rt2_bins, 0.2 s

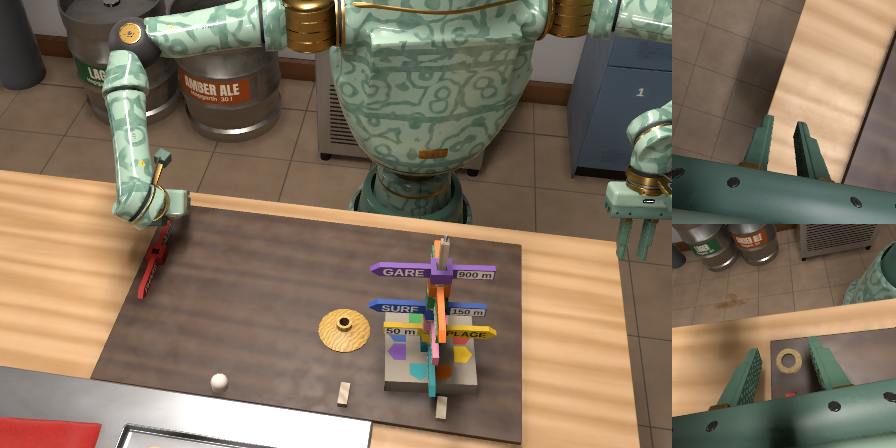R 211 -536 833, -70 11 -71, 15 99 0, 52. L 491 279 916, 34 -5 -94, -14 -99 0, 24. Base. Camera 1270 -294 1890, -67 6 -74, 9 100 -1

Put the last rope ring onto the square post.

0 128 128 116 128 128 128 135 128 128 128 128 128 128 200 128 128 128
